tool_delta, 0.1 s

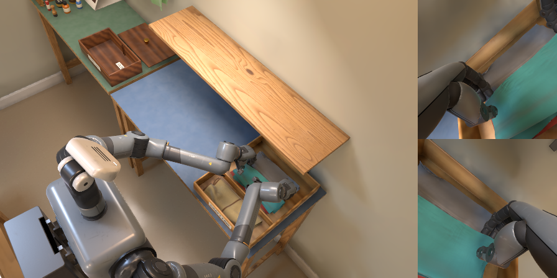R 368 1362 669, 4 100 3, 78 -5 62, 22, tips 17 28 123, 25 65 125, 6 66 125, -14 64 121. L 231 1365 812, 4 100 4, -81 5 -58, 18, tips 18 -32 123, 25 -66 124, 6 -67 125, -14 -67 121. Base. Camera 2259, 4 82 57, 100 -5 0

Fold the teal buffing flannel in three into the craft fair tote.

R500504499500500500504t500498500i501503500m500501500r499503500 L500492499500500500507t499507500i500499501m500500500r500500500 B500500500
